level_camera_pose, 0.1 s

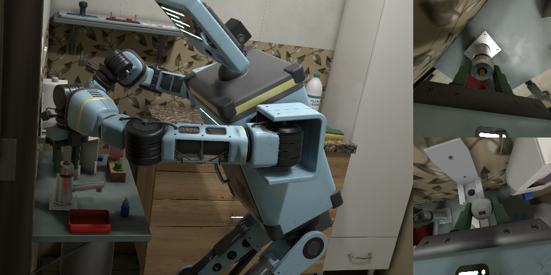R -369 458 1574, -59 79 -16, -26 0 97, 41. L -327 560 1335, 0 100 0, 66 0 75, 46. Base. Camera 1441, 4 30 95, 99 -14 0
R408614644441579484474500597041 L418640584500600500566500575046 B500500500

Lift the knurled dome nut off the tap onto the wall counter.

R408614644441579484474500597031 L418639584500600500566500575037
